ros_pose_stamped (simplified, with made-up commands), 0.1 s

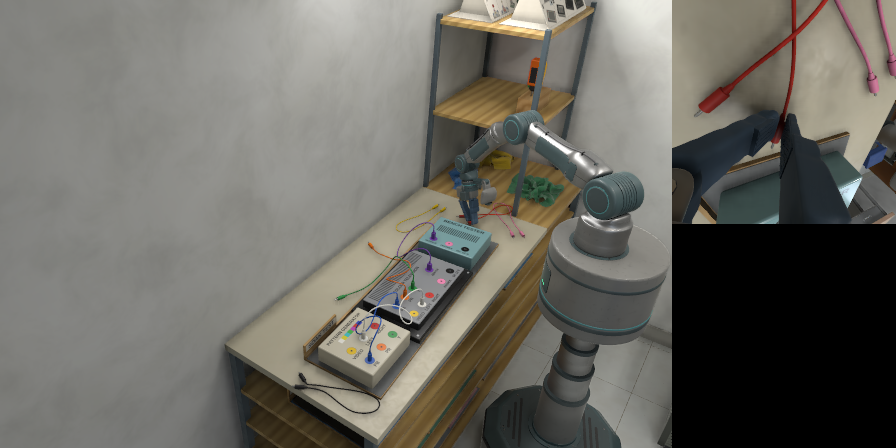R 433 -439 28, -24 25 -94, -74 58 35, 8. Base. Camera 360 1611 1325, 26 -79 -55, -95 -30 -2
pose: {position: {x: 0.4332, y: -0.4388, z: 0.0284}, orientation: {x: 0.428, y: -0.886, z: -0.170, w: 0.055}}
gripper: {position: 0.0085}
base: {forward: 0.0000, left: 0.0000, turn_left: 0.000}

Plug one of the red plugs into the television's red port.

pose: {position: {x: 0.4341, y: -0.4363, z: 0.0831}, orientation: {x: 0.427, y: -0.888, z: -0.160, w: 0.065}}
gripper: {position: 0.0058}
base: {forward: 0.0000, left: -0.0001, turn_left: 0.000}
